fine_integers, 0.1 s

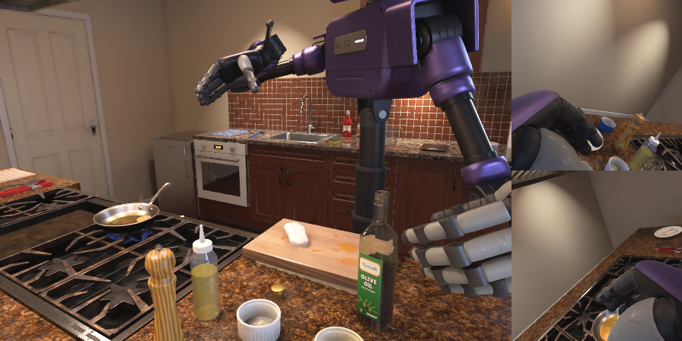R 624 42 468, 26 77 -58, 94 -35 -4, 168, tips 26 -19 216, 37 182 218, 7 183 219, -22 184 213, -49 181 180. L 385 848 245, 51 -72 -46, -82 -57 -2, 98, tips 27 -20 218, 37 -145 220, 7 -145 219, -22 -147 213, -48 -150 191. Camera 794 1336 504, -20 -95 -25, -98 21 -3
62361,4166,46791,-19706,-13471,-9877,16800,2622,-1852,21619,3686,18235,21831,696,18311,21929,-2190,18381,21281,-4910,18073,18003,38533,84792,24488,20766,-10960,12696,9849,2665,-2009,21766,3662,-14471,21976,712,-14485,21929,-2172,-14658,21274,-4800,-14973,19125

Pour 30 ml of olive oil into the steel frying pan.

62335,4179,46793,-19704,-13480,-9874,16800,2613,-1849,21619,3689,18233,21832,691,18310,21930,-2195,18379,21282,-4913,18070,18005,38150,84755,19305,20536,-11165,12329,9927,2664,-1889,21766,3663,-14454,21975,711,-14446,21928,-2177,-14648,21272,-4806,-14976,19123
